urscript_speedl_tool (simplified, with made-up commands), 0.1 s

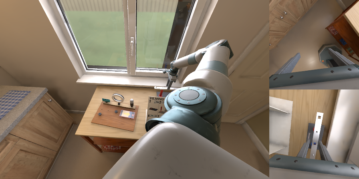R 341 709 704, 0 100 0, 6 0 100, 40. L -528 617 -82, 0 100 0, 63 0 78, 128. Base. Head -51 47. Camera 1673, 0 73 68, 100 0 0

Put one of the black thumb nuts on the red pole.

right: speedl(in_tool([0.260, -0.095, -0.060, 0.01, 0.00, -0.26]), a=5)
right: rq_move(176)
left: speedl(in_tool([0.000, 0.000, 0.000, 0.00, 0.00, 0.00]), a=5)
left: rq_move(0)
set_base([0.000, 0.000, 0.00])
set_head([0.00, 0.00])
